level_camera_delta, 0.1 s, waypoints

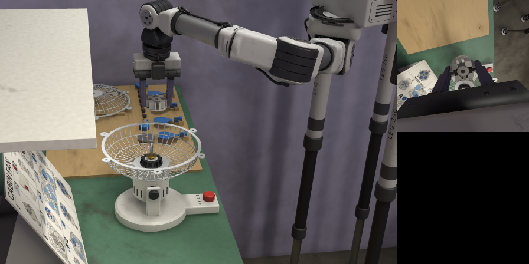R -78 699 1498, 0 100 0, 99 0 17, 52. Base. Camera 930, 2 46 89, 100 -4 0

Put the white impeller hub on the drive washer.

R499489436500499499490 B500500500
